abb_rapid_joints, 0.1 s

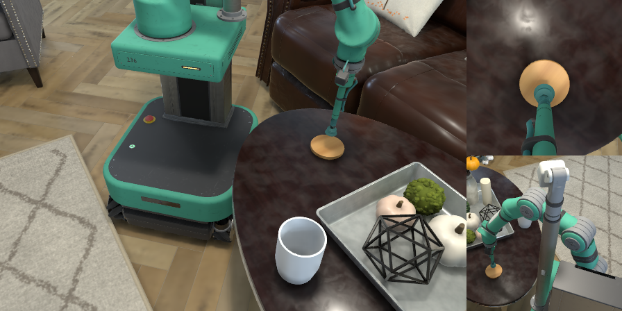R joints -78 25 39 84 -10 38 69, 164 502 537, 0 -1 -100, 0 -100 1, 40. Torso joints 365. Camera 1017 426 1231, -70 -17 -69, -23 97 0
MoveAbsJ [-78.5,25.1,38.8,84.3,-10.2,37.6,69.2], vmax, fine, tool0;
g_MoveTo 40.0;
Set_torso [365.4];

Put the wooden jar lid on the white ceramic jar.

MoveAbsJ [-78.4,25.4,39.2,84.1,-9.3,36.3,69.0], vmax, fine, tool0;
